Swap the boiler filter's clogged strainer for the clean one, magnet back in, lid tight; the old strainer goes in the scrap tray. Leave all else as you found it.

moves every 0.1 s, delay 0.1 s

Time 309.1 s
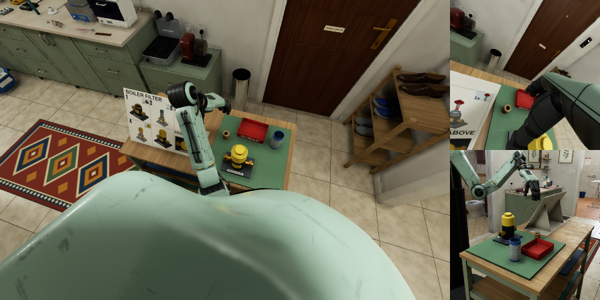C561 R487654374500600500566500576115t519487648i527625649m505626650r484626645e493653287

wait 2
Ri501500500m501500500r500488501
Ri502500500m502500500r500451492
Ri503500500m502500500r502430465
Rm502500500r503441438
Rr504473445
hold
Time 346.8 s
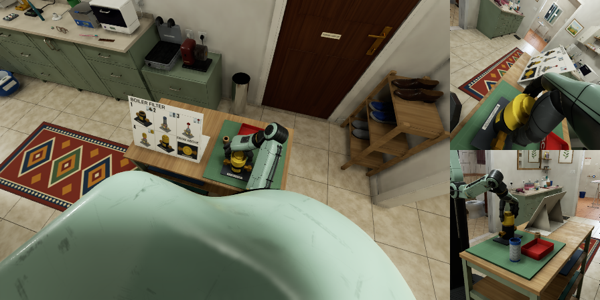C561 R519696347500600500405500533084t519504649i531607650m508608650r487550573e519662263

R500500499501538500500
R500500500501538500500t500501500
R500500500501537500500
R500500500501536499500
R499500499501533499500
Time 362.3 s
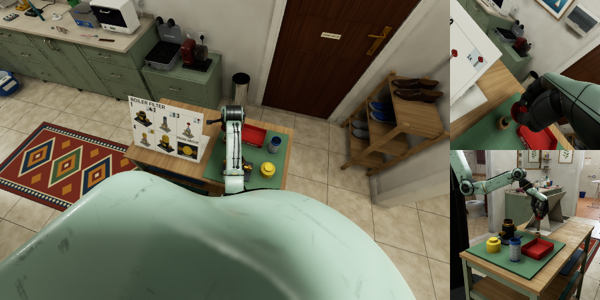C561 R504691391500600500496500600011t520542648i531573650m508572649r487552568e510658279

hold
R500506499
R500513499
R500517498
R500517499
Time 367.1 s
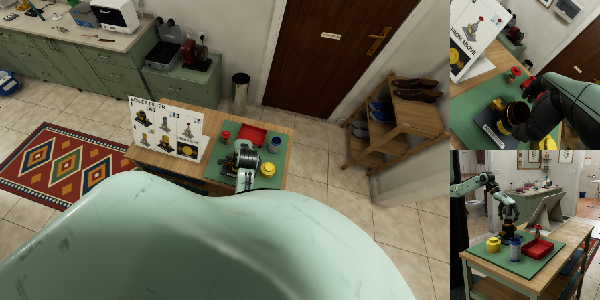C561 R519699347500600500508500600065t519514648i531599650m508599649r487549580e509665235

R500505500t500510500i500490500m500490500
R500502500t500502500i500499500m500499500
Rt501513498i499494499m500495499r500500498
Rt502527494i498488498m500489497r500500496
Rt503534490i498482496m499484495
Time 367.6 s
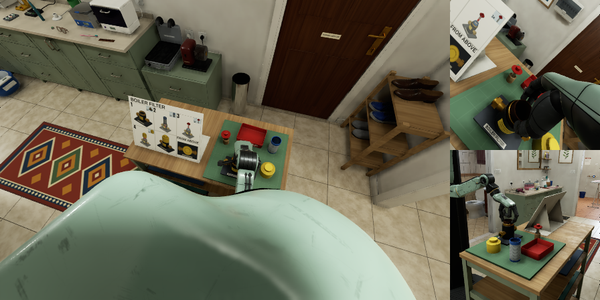C561 R519701347500600500508500600048t519524648i531591650m508591649r487549579e509665234

Rt503532491r500500496
Rt503533491i498480496m500482495r500500497
Rt503532491i498481496r500500497
R500498500t503530492i498483497m500485496r500501497
R500490500t503527493i499485497m500487497r500501497
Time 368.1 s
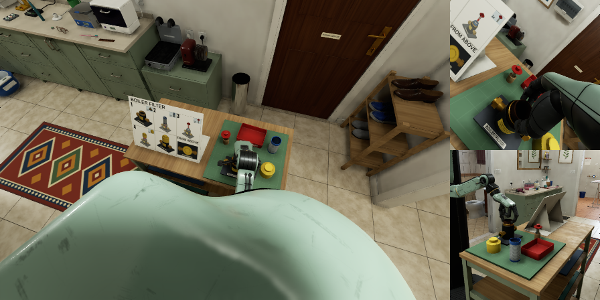C561 R519701347500600500508500600045t519525648i531590650m508590649r487549573e509665234

R500480500500501500500t502524494i499487498m500488497r500501497
R500467500t502522495i499488498m500489497r500501497
R500458500500501500500t502521495m499490497
R500456501500502500500t502519496i498489498m499490498r500501498
R500460501m500491498r500501499
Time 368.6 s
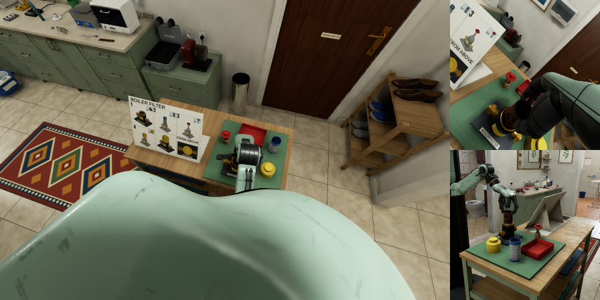C561 R519685347500600501510499599046t519525648i531590650m508590649r487550568e510665238

R503468507499501500500t502520496m500490498
R507477515499501500500t502521495i499488498
R513485527499501500500t502522495
R517491539500502500500
R520495545500502500500
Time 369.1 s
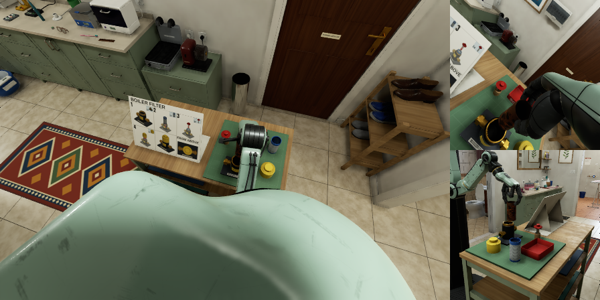C561 R523671356500600500513500599046t519525648i531590650m508590650r487551568e512664254

R521497546
R521499545501501500500
R521500545501502500500
R520503545501502499500
R520508544501502499500
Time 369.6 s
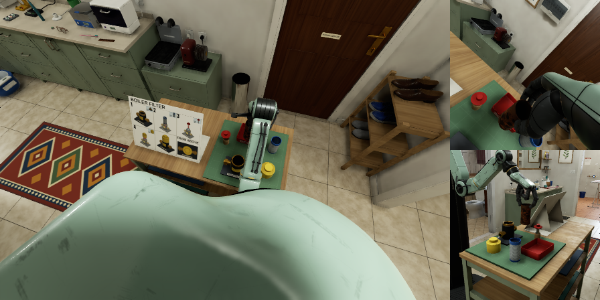C561 R534670378499600499515501599046t519525648i531590650m508590650r487551568e518658277

R518519540501502500500
R516529534502502500500
R511536523502502499500
R506539513502502499500
R502532505502502499500
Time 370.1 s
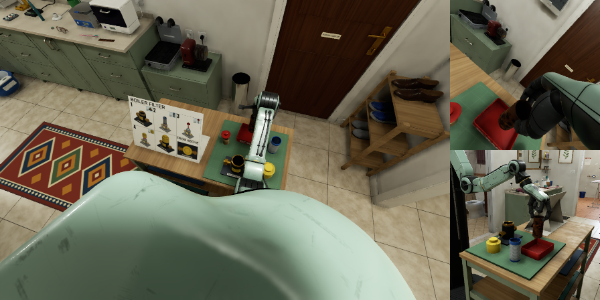C561 R543685399499600499519502598046t519525648i531590650m508590650r487551568e522652289

R500522501
R499511500
R499504499
hold
hold
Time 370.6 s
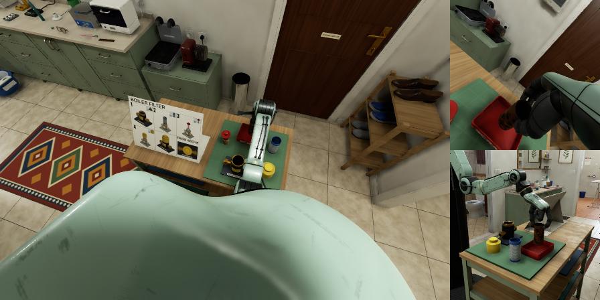C561 R543693400500600500520500598046t519525648i531590650m508590650r487551568e522653288

hold
R500509500
R501518499
R501522499
R501521499
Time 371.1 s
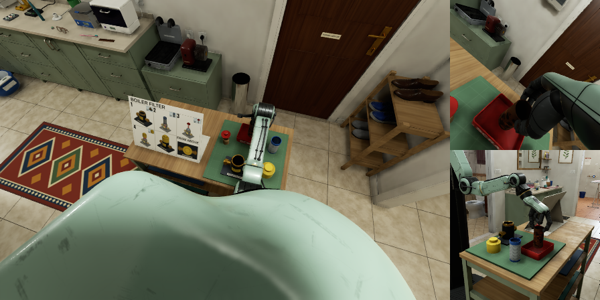C561 R544698400500600500520500598046t519525648i531590650m508590650r487551568e522653287

R500517499
R500511499
R500506500
hold
hold
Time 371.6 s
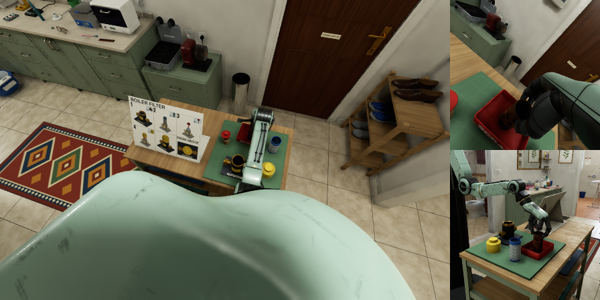C561 R544705400500600500520500598046t519525648i531590650m508590650r487551568e521654286

R500501500t501516497i498491499m500492498
R500501500500501500500t500505499i499497499m500497499
Rt500499500i500501500m500501500
hold
Ri500501500m500501500
Rt500499500i500501500m500501500
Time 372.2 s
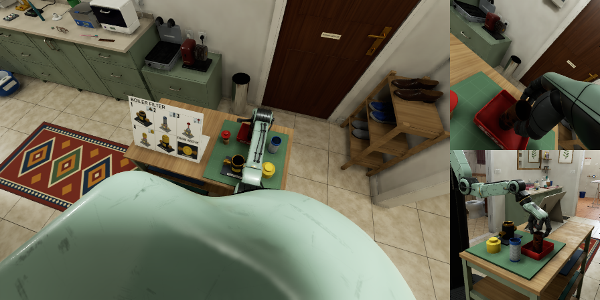C561 R544705400500600500521500598050t519522648i531592650m508591650r487551568e521654286

Rt500498500i500503500m500503500
Rt500492500i500507500m500507500r500499503
R500498500i500506500m500505500r500498507
R500491500500501500500t500495500i500502500r500497508
R501485499500502500500r500498507
R504485496500503500500r500499505
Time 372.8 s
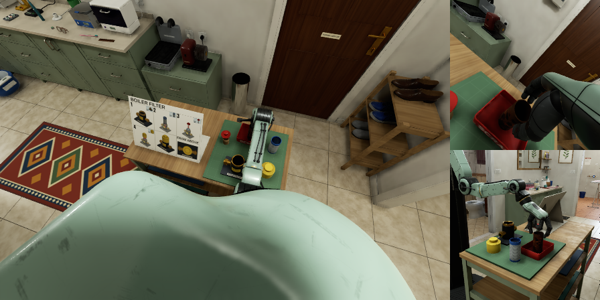C561 R544703400500600500522500598063t519515648i531598650m508597650r487549574e521654286

R510488492500504500500t501499500i500501500m500501500
R520492485499505500500t501498500i500502500m500502500r500500502
R530494478499506501500
R536497473500506500500
R538500470500506500500
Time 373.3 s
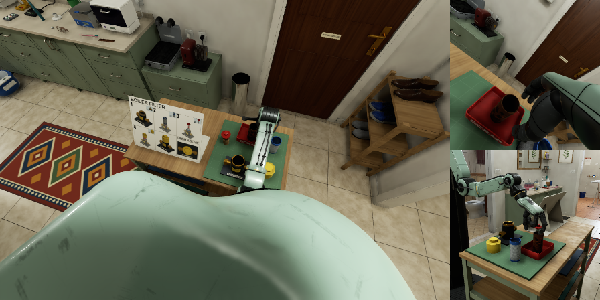C561 R552697393500600500530500595066t520513648i531599650m508599650r487548579e523656282

R536500472500506500500
R532500475499506500500
R524502482499505500500
R516503488
R508502494500501499500
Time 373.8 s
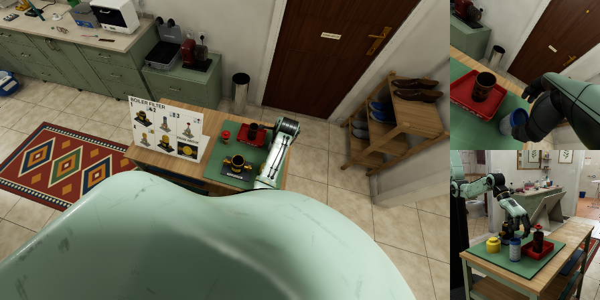C561 R570697379499600500540500592067t520513648i531599650m508599650r487548579e526658274

hold
hold
hold
hold
hold
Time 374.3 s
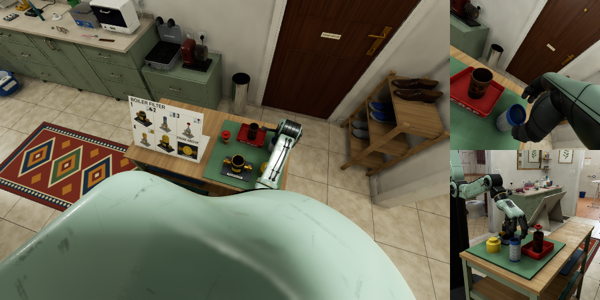C561 R572698377500600500541500591067t520513648i531599650m508599650r487548579e526659272

R500505500
R500511500
R499513500
R500512501t500503500i499498500m500498500
R500511500t500506500i499494500m500495500
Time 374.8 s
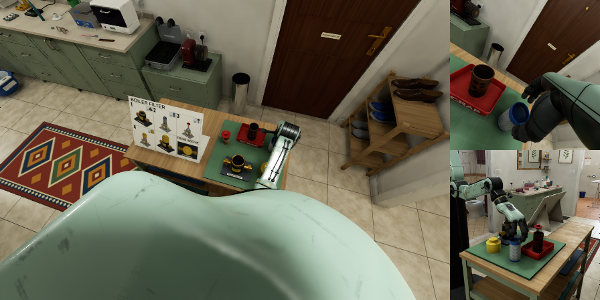C561 R572702378500600500541500591067t520513648i531599650m508599650r487548579e526659272

R500509500t500510500i500491500m500492500
R500505500t500511500i500490500m500490500
R500502500t500503500i500499500m500498500
Rt501514498i499494499m500495498r500501498
Rt502528494i499488498m500489497r500500496
